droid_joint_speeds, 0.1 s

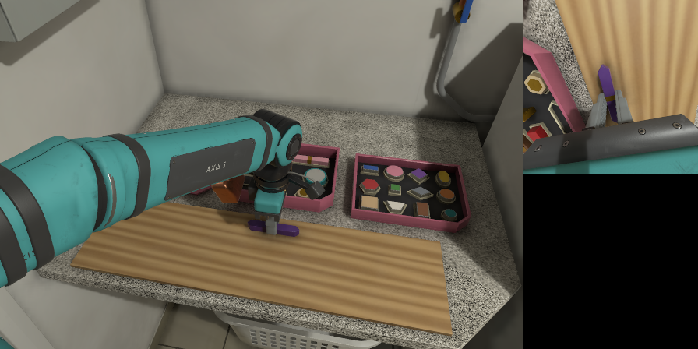R joints 29 -10 125 0 65 -113, 464 -221 31, 0 0 -100, -99 10 0, 17. Camera -86 -274 678, 73 10 -68, 11 -99 -2

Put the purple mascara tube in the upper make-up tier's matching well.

[-0.06, -0.01, -0.19, 0.00, 0.20, 0.05, 0.91]
